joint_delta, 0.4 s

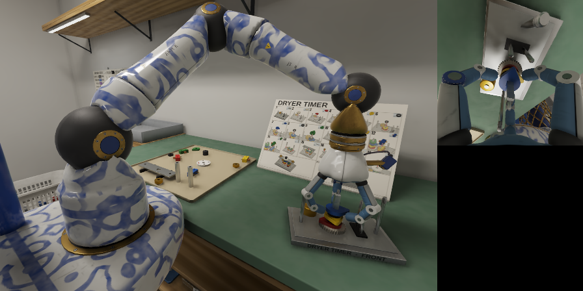R joints 6 48 -62 104 50 59 87, 359 -356 55, 2 -2 -100, -100 -8 -2, 45, tips 0 -31 133, 26 15 133, -26 15 132. Torso joints 522. Base. Camera -95 -360 320, 79 54 -29, 57 -82 0

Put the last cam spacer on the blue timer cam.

R470465463487454537524499t500500500i498500500m501500500 B500500500
